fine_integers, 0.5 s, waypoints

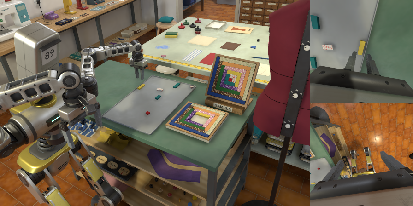R 394 -86 369, 0 0 -100, 0 -100 0, 110. L -23 690 85, 0 0 -100, -100 -1 0, 29. Base. Camera 1002 -487 927, -51 65 -56, 82 57 -8
39440,-8579,36921,31414,-3,-3,11000,-2285,68985,8481,22263,-22135,-12,2948,0,0,0

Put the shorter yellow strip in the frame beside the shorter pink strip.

39437,-8574,36921,31413,-2,-3,11000,-2214,69063,2346,22276,-22120,-20,2948,-4,0,1
